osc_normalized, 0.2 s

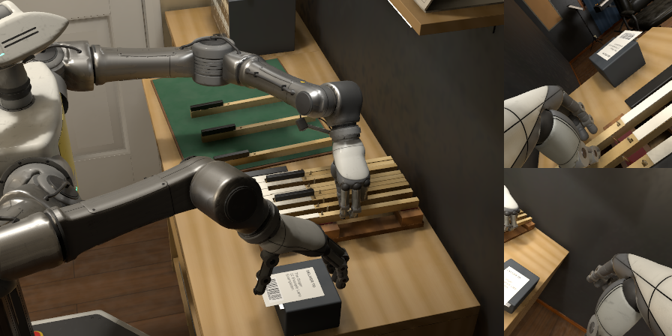R 471 -513 287, 0 0 -100, 100 0 0, 104, tips 9 -10 133, 25 112 135, 7 113 135, -11 113 131. L 687 -152 74, 2 -3 -100, 2 100 -3, 17, tips 16 -34 134, 26 -67 136, 7 -66 135, -11 -47 60. Base. Camera 228 -1284 1152, 17 76 -63, 97 -23 -1

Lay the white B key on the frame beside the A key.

[0.000, 0.000, 0.000, 0.000, 0.000, 0.000, -1.00, 0.000, 0.000, 0.000, 0.000, 0.000, 0.000, 0.000, 0.000, 0.000, 0.000, 0.000, 0.000, -0.006, 0.019, 0.100, 0.000, 0.000, 0.000, 0.62, -0.001, 0.006, -0.001, 0.000, 0.000, 0.000, 0.000, 0.000, 0.000, 0.000, 0.000, 0.000, 0.000, 0.000, 0.000]
